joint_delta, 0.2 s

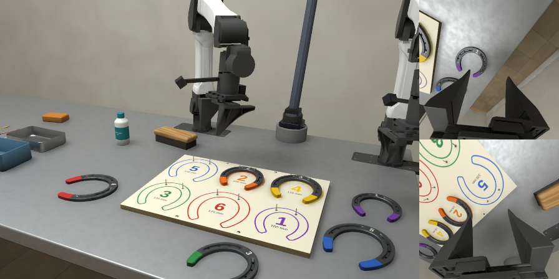R joints 43 1 107 69 96 -106, 322 -137 101, 11 -4 -99, -52 -85 -3, 75. L joints -7 -2 110 68 91 14, 294 320 93, 7 2 -100, -35 94 0, 75. Camera 1122 270 404, -83 -42 -35, -46 89 1

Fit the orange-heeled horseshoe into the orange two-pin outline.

R493491519495498500500 L500500500500500500499
